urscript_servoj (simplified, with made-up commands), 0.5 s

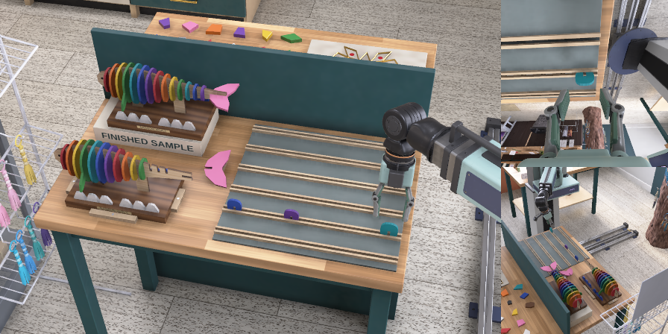R joints 37 88 15 15 13 -97 -126, 442 -234 83, 0 27 -96, -100 0 0, 52. Torso joints 654. Base. Camera 412 955 1384, 20 -68 -70, -97 -25 -4
servoj([0.6460, 1.5396, 0.015, 0.015, 0.2184, -1.7007, -2.2078])
rq_move(116)
set_torso([0.654])
set_base([0.000, 0.000, 0.0000])

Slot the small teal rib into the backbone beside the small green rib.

servoj([0.6463, 1.5188, 0.015, 0.015, 0.2138, -1.6811, -2.2112])
